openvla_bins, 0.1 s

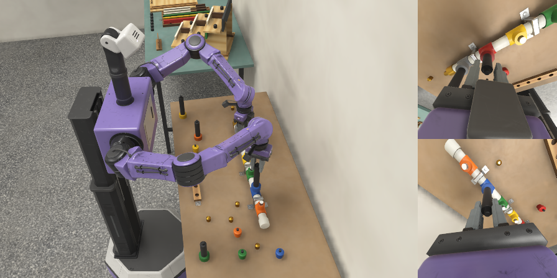R 194 113 1537, 4 72 69, -91 -26 32, 24. L 159 -41 1780, 4 72 69, -54 60 -59, 34. Base. Camera 2146, -4 -72 -69

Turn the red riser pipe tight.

128 128 128 128 128 128 0 128 128 128 128 128 128 93 128 128 128
